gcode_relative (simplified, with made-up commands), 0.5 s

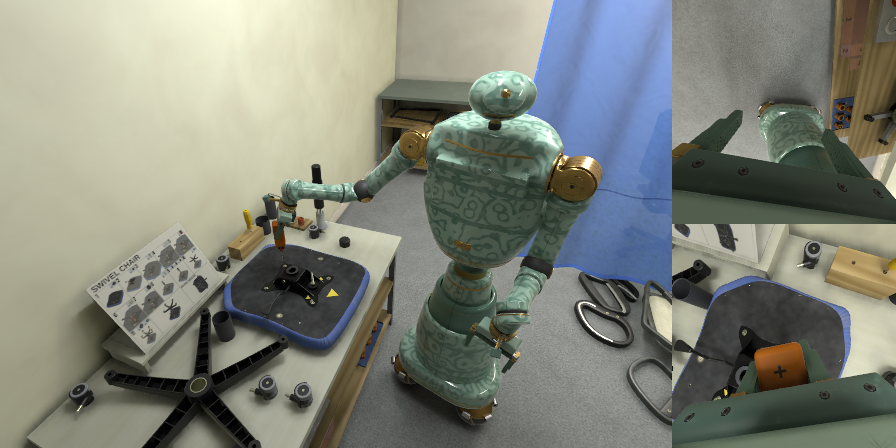R 391 -665 885, 32 -29 -90, -67 -74 0, 42. L 365 195 779, -1 -15 -99, -8 -98 15, 110. Base. Camera 1148 309 1745, -62 -54 -57, -63 78 -5

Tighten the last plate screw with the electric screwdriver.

T1 G91 G1 X7.4 Y-13.2 Z59.9 A-5.3 B-2.8 C0.1 S31.6
T2 G91 G1 X51.8 Y-35.2 Z15.4 A5.3 B-1.1 C-15.6 S73.1
